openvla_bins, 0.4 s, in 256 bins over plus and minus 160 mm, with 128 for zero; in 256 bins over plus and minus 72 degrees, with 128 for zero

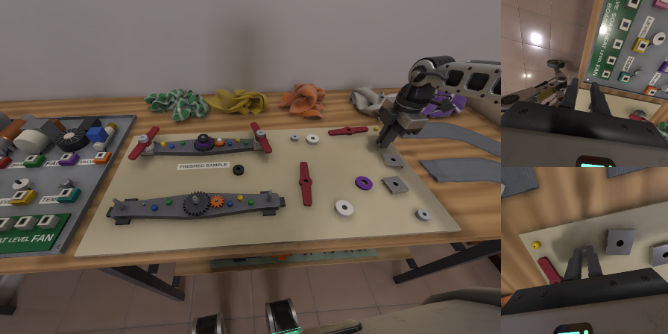R 404 -76 585, 1 65 76, 9 75 -65, 12. L -467 85 263, 0 65 76, -7 -76 65, 24. Base. Head -10 49. Camera 1269, 0 -65 -76

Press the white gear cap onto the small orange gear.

84 124 95 128 128 128 0 128 128 128 128 128 128 56 128 128 128 128 128
